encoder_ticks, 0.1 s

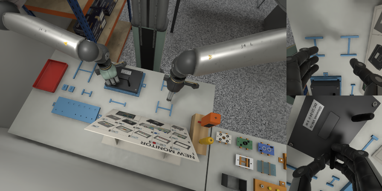R joints 64 29 -105 114 -73 -32 137, 326 -99 86, 0 1 -100, 80 60 0, 11, tips 0 -18 145, 23 4 144, 0 11 147, -23 3 145. L joints 85 47 -125 126 -60 -25 -23, 330 225 130, -1 0 -100, 99 -11 -1, 69, tips 0 44 145, 23 -43 147, 0 -43 147, -23 -43 147. Torso joints 924. Base. Camera 621 170 789, -33 -11 -94, -26 96 -2
2772,2374,851,3346,1221,1680,3604,11,0,-18,145,23,4,144,0,11,147,-23,3,145,3010,2585,630,3487,1370,1766,1791,69,0,44,145,23,-43,147,0,-43,147,-23,-43,147,924,0,0,2048

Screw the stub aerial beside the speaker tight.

2801,2362,814,3348,1246,1697,3310,21,0,-22,144,23,14,146,0,17,147,-23,13,146,3009,2585,629,3486,1371,1765,1790,69,0,44,145,23,-42,147,0,-43,147,-23,-43,147,925,0,0,2048
